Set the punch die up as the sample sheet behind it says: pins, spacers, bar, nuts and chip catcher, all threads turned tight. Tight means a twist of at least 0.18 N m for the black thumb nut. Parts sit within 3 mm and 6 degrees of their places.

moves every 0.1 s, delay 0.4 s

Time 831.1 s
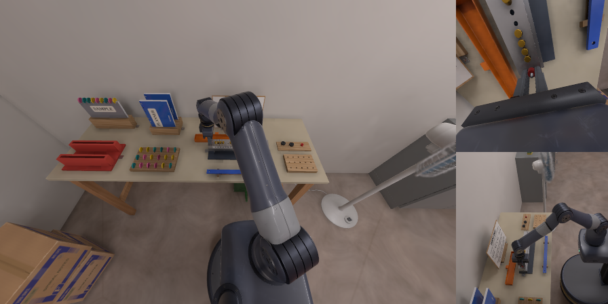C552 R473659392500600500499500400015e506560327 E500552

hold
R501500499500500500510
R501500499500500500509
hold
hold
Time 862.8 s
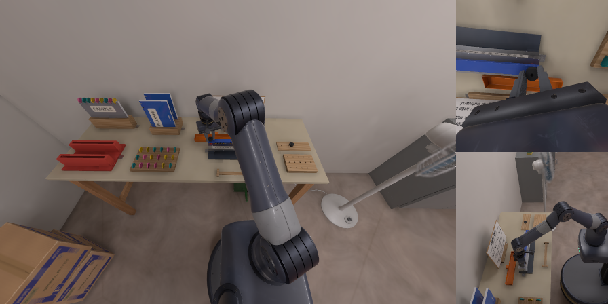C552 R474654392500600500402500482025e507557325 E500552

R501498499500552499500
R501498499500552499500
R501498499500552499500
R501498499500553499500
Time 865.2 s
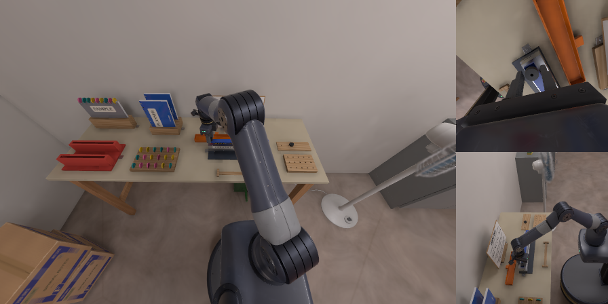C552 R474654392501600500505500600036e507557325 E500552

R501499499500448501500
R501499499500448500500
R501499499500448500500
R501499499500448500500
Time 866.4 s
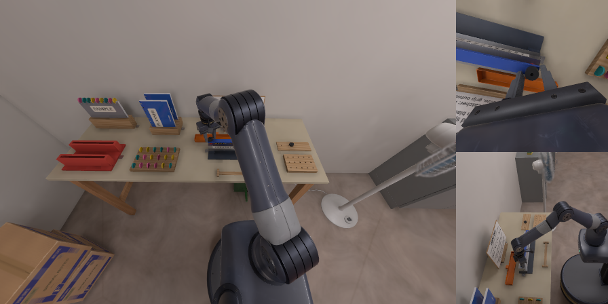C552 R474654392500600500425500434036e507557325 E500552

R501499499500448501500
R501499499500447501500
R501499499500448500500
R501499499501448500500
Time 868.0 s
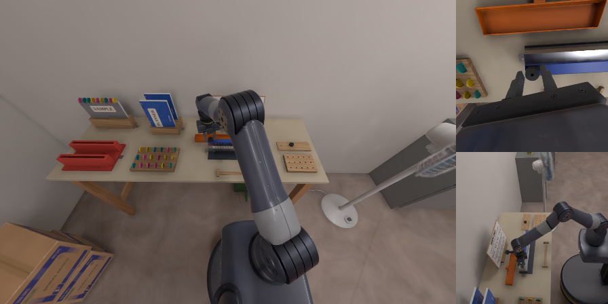C552 R474654392501600499597499525036e507558325 E500552

hold
hold
R501499499501503500500
R501499499501514500500
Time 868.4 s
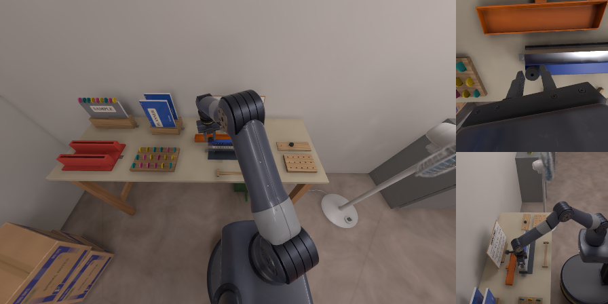C552 R474654392500600499597500525028e507557325 E500552

R501499499500527500500
R501499499500539500500
R501499499500548500500
R501499499500552499500
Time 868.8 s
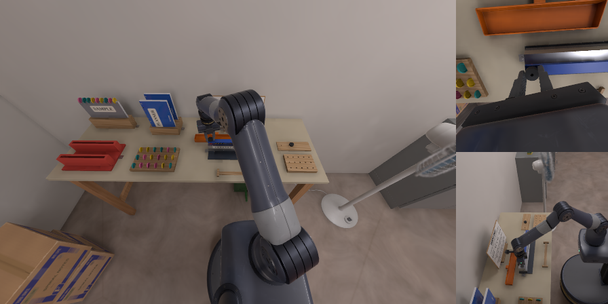C552 R474654392500600500599500516027e507557325 E500552

R501499499500553499500
R501499499500552500500
R501499499500552500500
R501499499499553500500
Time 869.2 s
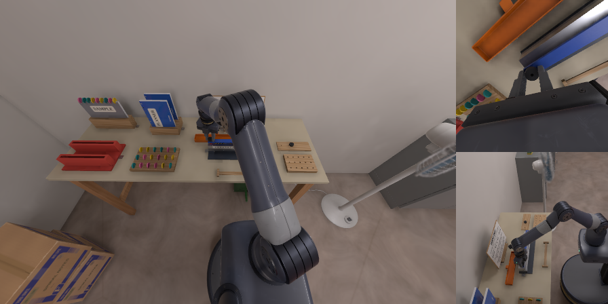C552 R474654392500600500587500451027e507557325 E500552

R500499499499553500500
R500499499500553500500
R500499499500552500500
R501499499499552500500
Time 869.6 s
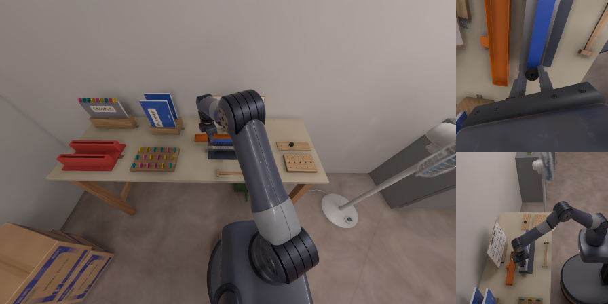C552 R474654392500600500528500404027e507557325 E500552

R501499499499552500500
R501499499500553500500
R500499499500552500500
R500499499500552500500
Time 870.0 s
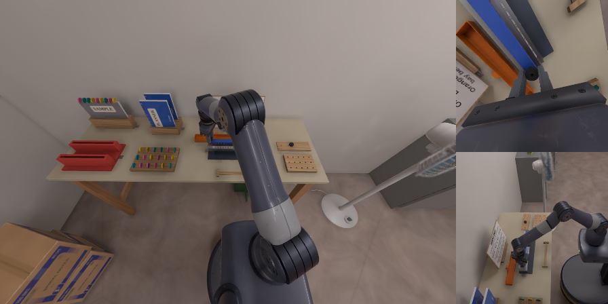C552 R474654392500600500452500412027e507557325 E500552

R500499499500553500500
R501499499500553500500
R501498499500552500500
R501498499500552500500
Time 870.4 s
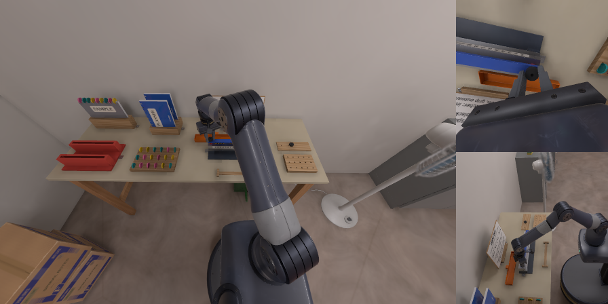C552 R474654392500600500404500472027e507557325 E500552

R501498499500552500500
R501498499500552500500
R501498499500552500500
R501498499500552500500
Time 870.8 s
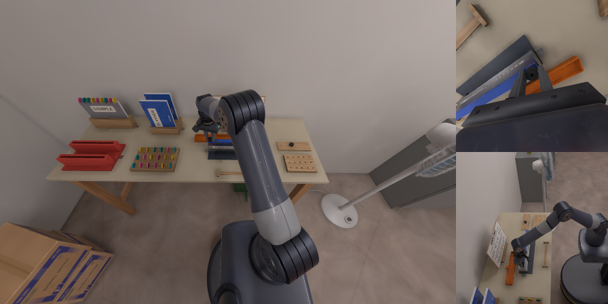C552 R474654392500600500413500549027e507557325 E500552

R501498499500553500500
R501498499500552500500
R501498499500552500500
R501498499500552500500
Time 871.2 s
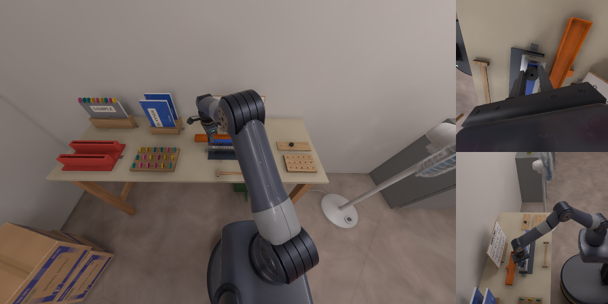C552 R474654392500600500472500596027e507557325 E500552

R501498499500550500500
R501498499500538500500
R501498499500524500510
R501498499500512500500
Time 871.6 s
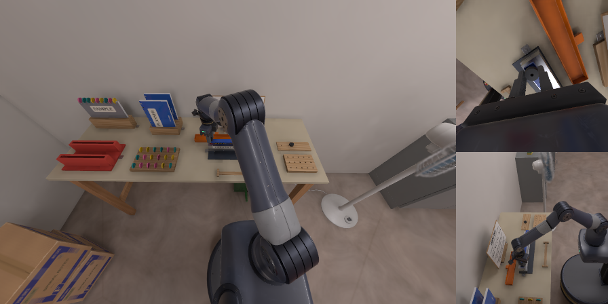C552 R474655392500600500548500588027e507557325 E500552

hold
hold
R501500499499498500500
R501499499499487500500
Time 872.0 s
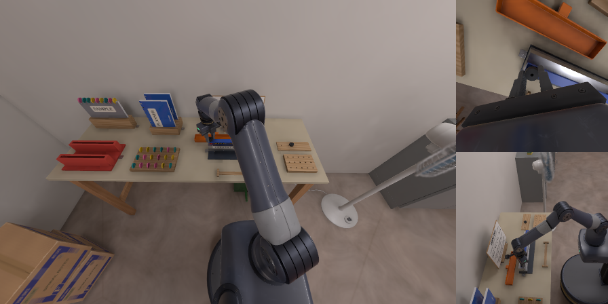C552 R474654392500600500579500561036e507557325 E500552

R501499499500473500500
R501499499500460501500
R501499499500452501500
R501499499500448500500
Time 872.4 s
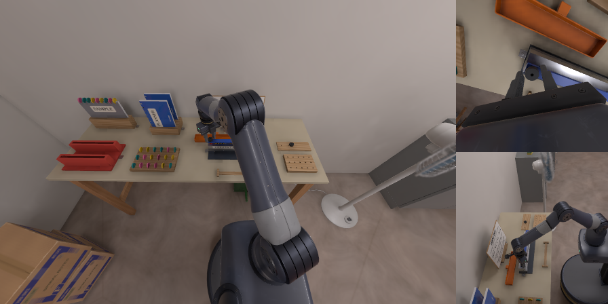C552 R474654392500600499574500567037e507558325 E500552

R501499498500447500500
R501499499500448500500
R501499499500448501500
R501499499500448501500
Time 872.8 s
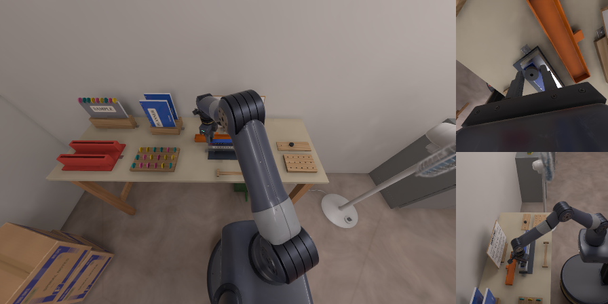C552 R474654392500600500515500599037e507558325 E500552

R501499499500448500500
R501499499500448500500
R501499499500448500500
R501499499500448501500
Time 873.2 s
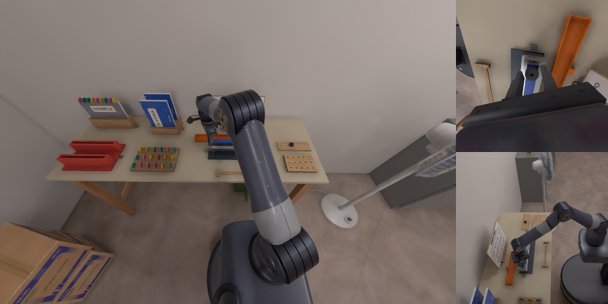C552 R474654392500600500442500581037e507557325 E500552

R501499499500448501500
R501499499500448500500
R501499499500448500500
R500499499500447500500
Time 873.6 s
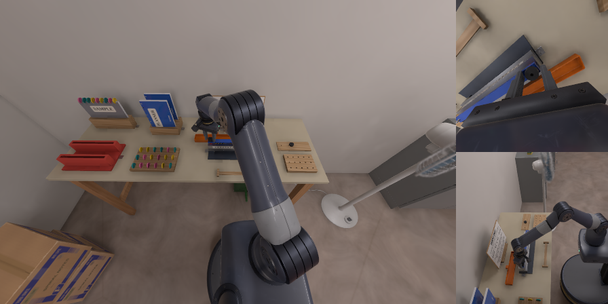C552 R474654392500600500401500516037e507557325 E500552

R501499499500448500500
R501499499500448500500
R501499499500448501500
R501499499500448501500
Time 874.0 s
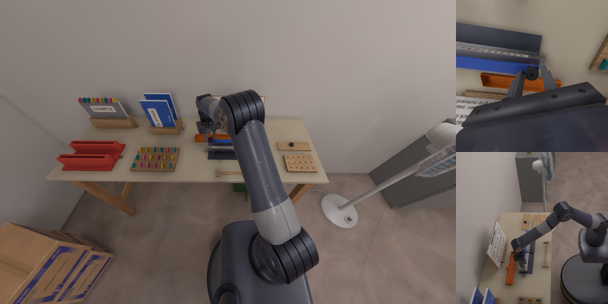C552 R474654392500600500419500442037e507557325 E500552

R501499499500448500500
R501499499500447500500
R501499499500447500500
R501499499500448501500
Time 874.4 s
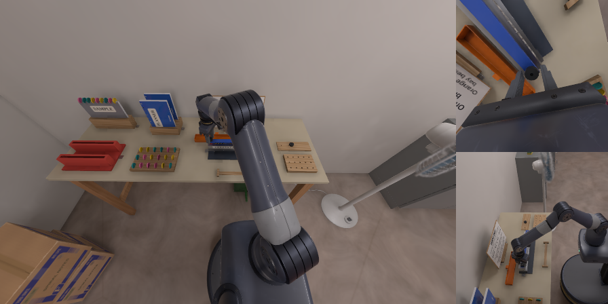C552 R474654392500600500483500401037e507557325 E500552

R501499499500448501500
R501499499501449500500
R501499499501448500500
R501498499500447500500
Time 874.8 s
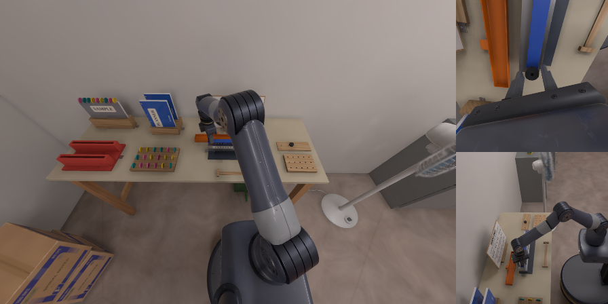C552 R473654392500600499558499419037e507558325 E500552

R501499500500450500500
R501500499500462500500
R501500499500476501500
R501499499500488501500
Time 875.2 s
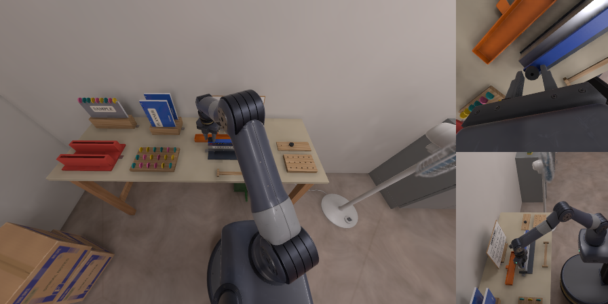C552 R474654392500600500599500483037e507557325 E500552

hold
hold
R501499499500500500480
hold
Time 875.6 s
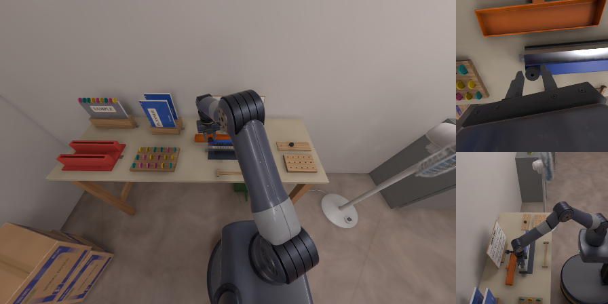C552 R474655392500600500597500524037e507557325 E500552

hold
hold
R501499499500503500500
R501499499500514500500
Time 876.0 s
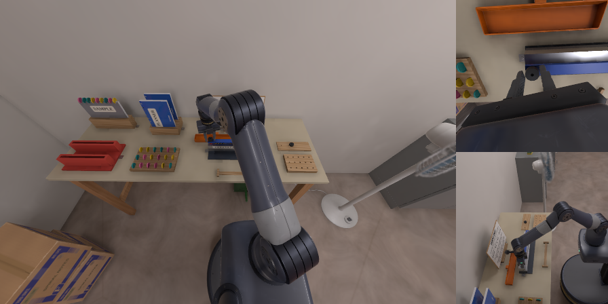C552 R474655392500600500597500524027e507557325 E500552

R501499499500527500500
R501499499500540500500
R501499499500548500500
R501499499500551500500
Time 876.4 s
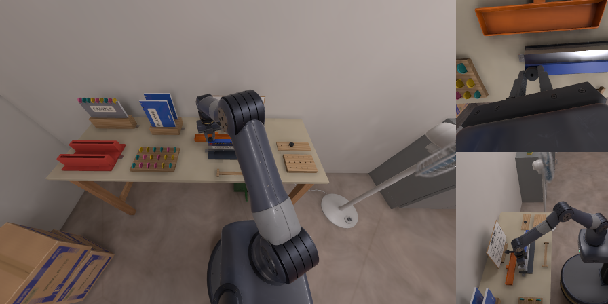C552 R474655392500600500599500515026e507557325 E500552

R501499499500552500500
R500499499500552499500
R500499499500552499500
R500499499500553500500
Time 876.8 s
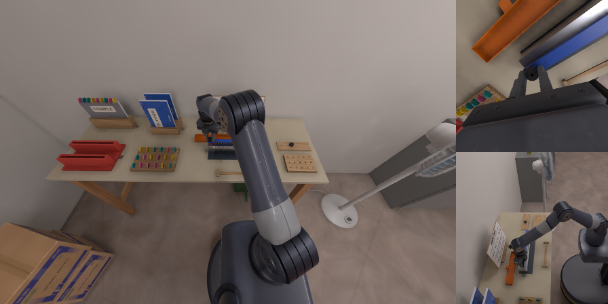C552 R474655392500600500587500451026e507557325 E500552

R500499499500552500500
R501499499500552500500
R501499499500552500500
R501499499500552500500
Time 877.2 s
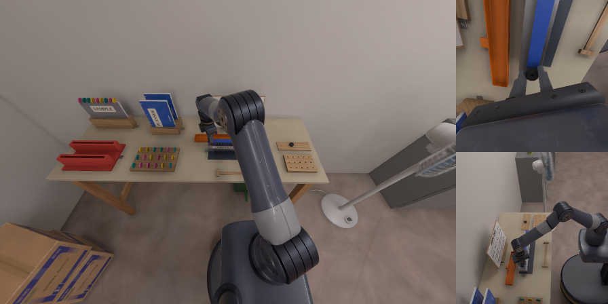C552 R474655392500600500527500404026e507557325 E500552

R500499499500552500500
R500499499500552500500
R500499499501553500500
R501499499501552500500
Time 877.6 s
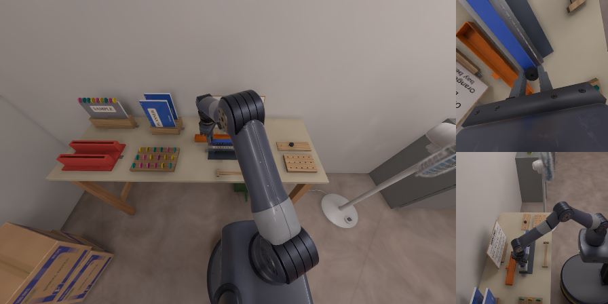C552 R474655392500600500451500413026e507558325 E500552

R501499499500552500500
R501498499500552500500
R501498499500553500500
R500498499500553500500
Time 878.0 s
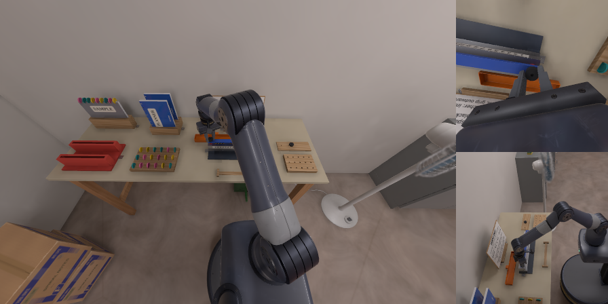C552 R474655392500600500404500473026e507557325 E500552

R501498499500552500500
R501498499500552500500
R501498499500552500500
R501498499500552500500
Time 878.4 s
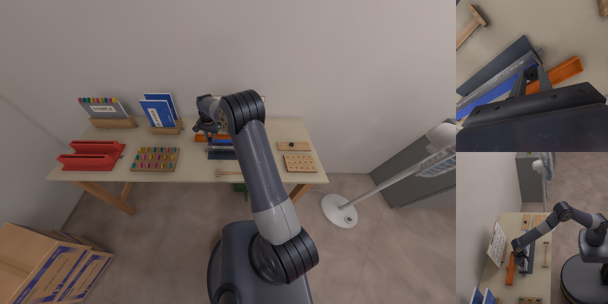C552 R474655392500600500413500549026e507557325 E500552

R501498499500552500500
R501498499500552500500
R501498499499553500500
R501498499499553500500
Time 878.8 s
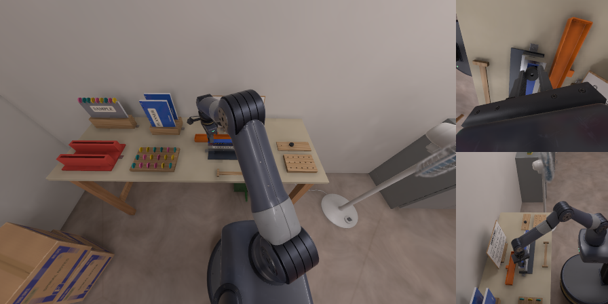C552 R474655392500600500472500596026e507557325 E500552

R501498499500550500500
R501498499500539500500
R501498499500525500510
R501498499500512500500
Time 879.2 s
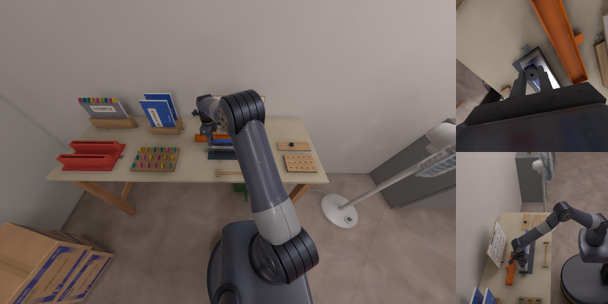C552 R474655392500600500548500588026e507557325 E500552

hold
hold
R501500499500498500500
R501499499500486500500
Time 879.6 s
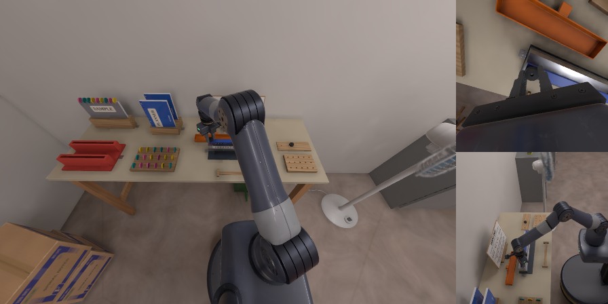C552 R474654392500600500579500561035e507557325 E500552

R501499499500472500500
R501499499500460500500
R501499499500453500500
R501499499500449500500
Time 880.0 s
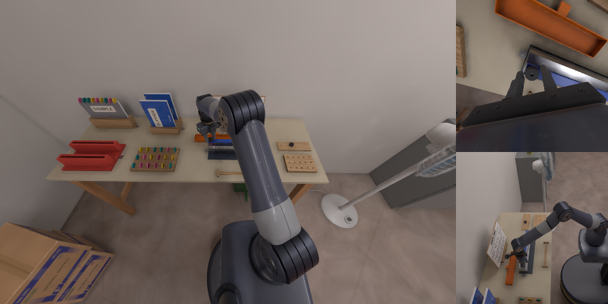C552 R474655392500600500574500567036e507558325 E500552

R501499499500448501500
R501499499500447501500
R501499499500448500500
R501499499500448500500
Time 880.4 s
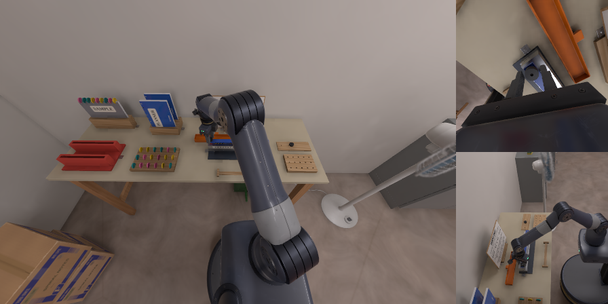C552 R474654392501600500516500599036e507558325 E500552

R501499499500448500500
R501499499500448500500
R500499499500448500500
R501499499500448501500
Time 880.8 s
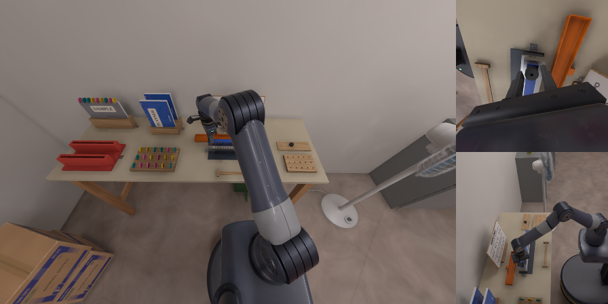C552 R474655392500600500442500581036e507558325 E500552

R501499499500448501500
R501499499500447500500
R501499499500448500500
R501499499500448500500
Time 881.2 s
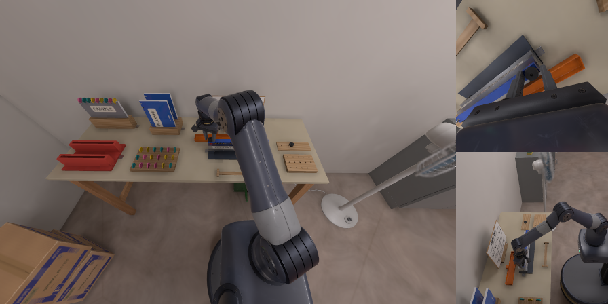C552 R473655392500600500401500517036e507557325 E500552

R501499499500447500500
R501499499500448500500
R501499499500448500500
R501499499500448500500
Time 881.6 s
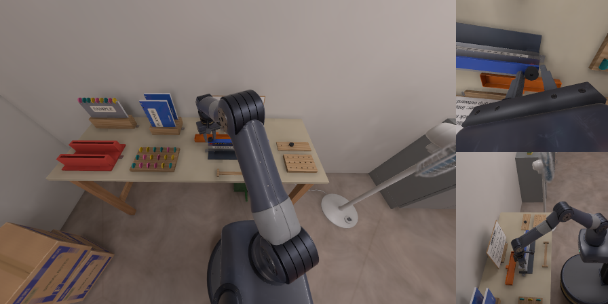C552 R474655392500600500419500442036e507557325 E500552

R501499499500448501500
R501499499500448501500
R501499499500447500500
R501499499500447500500
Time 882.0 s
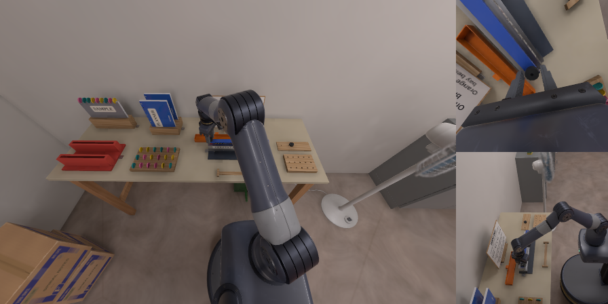C552 R474655392500600500483500401036e507558325 E500552

R501499499500448500500
R501499499500448500500
R501499499500448501500
R501499499500448501500
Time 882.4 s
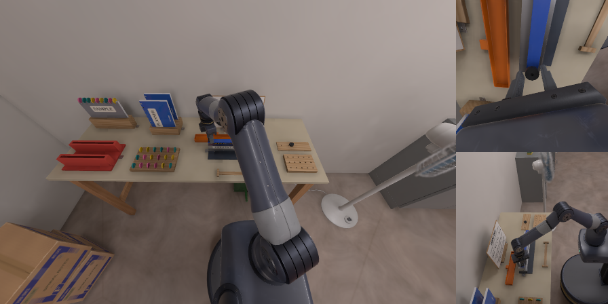C552 R473655392500600499558499418036e507558325 E500552

R501499499501450500500
R501499499501462500500
R501499499500475500500
R501499499500488500500
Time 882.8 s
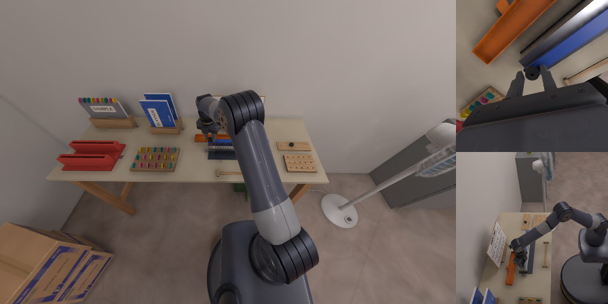C552 R474655392500600499598500483036e507558325 E500552

hold
R501499499
hold
hold
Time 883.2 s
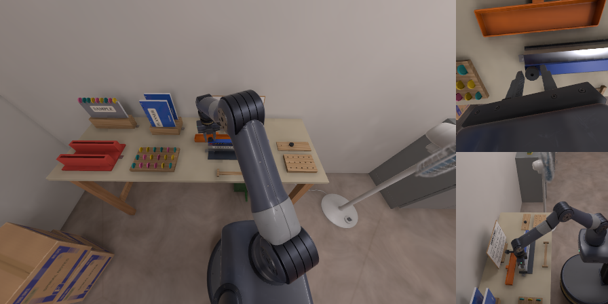C552 R474655392501600500597499524036e507558325 E500552

hold
R501499499500500501481
hold
R501499499500500500500
hold
R501499499500507500500
R501499499500520500500
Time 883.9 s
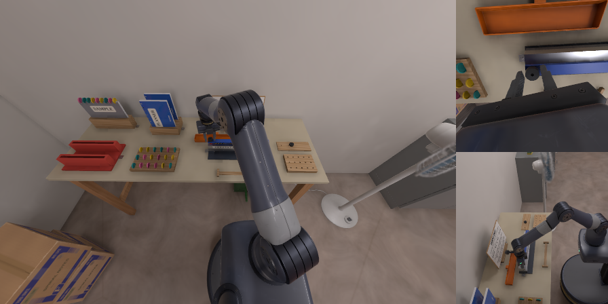C552 R474655392500600500597500524028e507557325 E500552

R501499499500534500500
R501499499500545500500
R501499499500550500500
R501499499500552500500
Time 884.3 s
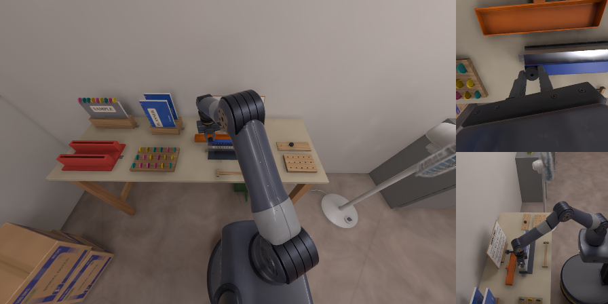C552 R474655392500600500599500515026e507557325 E500552

R501499499500552500500
R501499499500552499500
R501499499500552499500
R501499499500552500500
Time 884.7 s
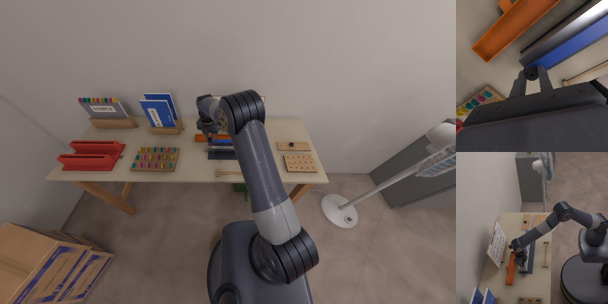C552 R474655392500600500587500451026e507557325 E500552

R501499499500552500500
R501499499500552500500
R501499499500552500500
R501499499500553500500
